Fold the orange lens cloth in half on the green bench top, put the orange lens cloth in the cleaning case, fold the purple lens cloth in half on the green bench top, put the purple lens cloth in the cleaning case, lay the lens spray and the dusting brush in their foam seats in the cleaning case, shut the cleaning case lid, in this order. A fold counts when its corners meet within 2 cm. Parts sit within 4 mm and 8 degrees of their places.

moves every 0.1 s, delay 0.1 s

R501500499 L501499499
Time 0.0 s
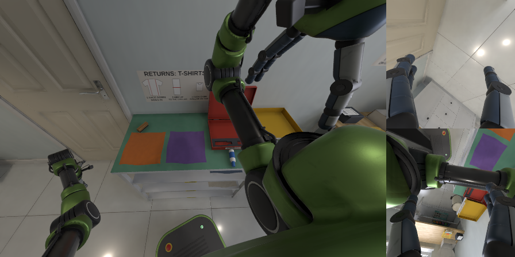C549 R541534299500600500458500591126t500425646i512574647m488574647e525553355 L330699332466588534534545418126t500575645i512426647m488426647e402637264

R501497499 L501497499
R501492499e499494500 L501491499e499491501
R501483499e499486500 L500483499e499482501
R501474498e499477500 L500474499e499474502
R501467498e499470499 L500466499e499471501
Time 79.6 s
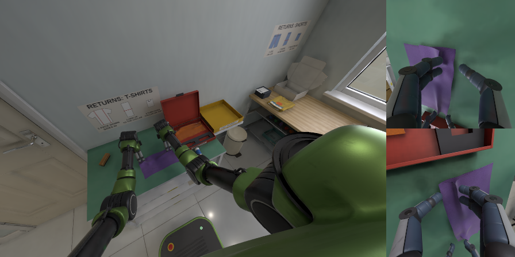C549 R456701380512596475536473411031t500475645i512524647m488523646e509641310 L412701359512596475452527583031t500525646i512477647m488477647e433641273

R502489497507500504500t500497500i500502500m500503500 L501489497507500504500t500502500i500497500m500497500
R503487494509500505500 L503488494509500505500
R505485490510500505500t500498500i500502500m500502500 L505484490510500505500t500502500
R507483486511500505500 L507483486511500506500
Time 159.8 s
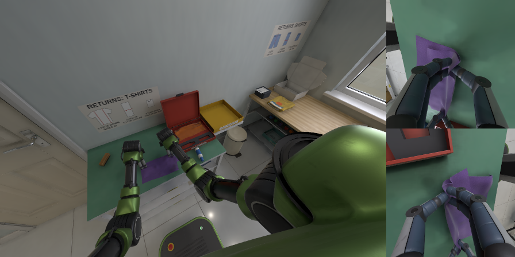C549 R462701367511597477536475410000t500487644i512501646m488501646e518651295 L419701347511597477451525584000t500508645i512494646m488495647e438652257

R485508529496500498500 L485508529496500498500
R491505519 L491505518
R495502509 L495502509
R499500502500500500500 L498500502500500500500
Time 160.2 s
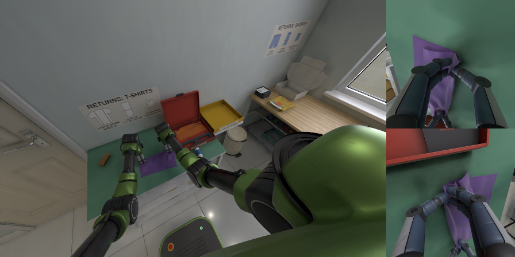C549 R457704376514595472536469412000t500487644i512501646m488501646e510642307 L415704356514595472452531582000t500508645i512494646m488495647e434643271

hold
L500499499
hold
R500499500i500496498m500494497 L500499500t500490495i500506497m500508496
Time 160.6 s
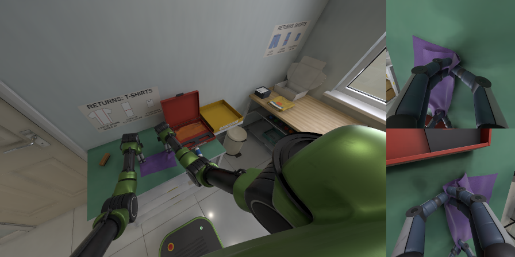C549 R457704377514595472536469412000t500487644i512501646m488501646e509642309 L414704356514595472452531582000t500508645i512494646m488495647e433642273

R500498501t500505499i500502500m500501499 L499498501t500496498i500501499m500502498
R500497502t500499501i500511501m500511501 L499497502t500505499i500493500m500493499
R500497503t500497501i500513501m500513501 L498497502t500508500i500491500m500490500
R499497503t500494501i500515501m500515501 L498497503t500509501i500491501m500490501
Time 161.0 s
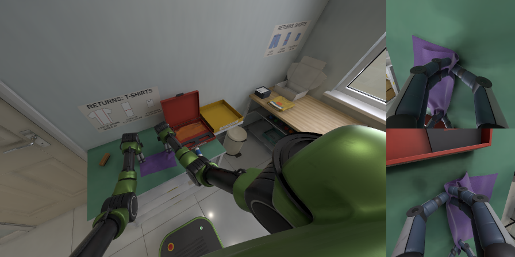C549 R457704378514595472536469412001t500488645i512506646m488506646e509641309 L414704357514595472452531582000t500509645i512492646m488493646e433642273

R499497503t500494500i500510500m500510500 L499497503t500508501i500493501m500491501
R498497502t500494500i500507500m500507500 L499497503t500507500i500493500m500493500
R499497502i500504500 L499497502i500495500m500495500
R499497502t500495500i500505500m500505500 L499497502t500505500i500494500m500494500
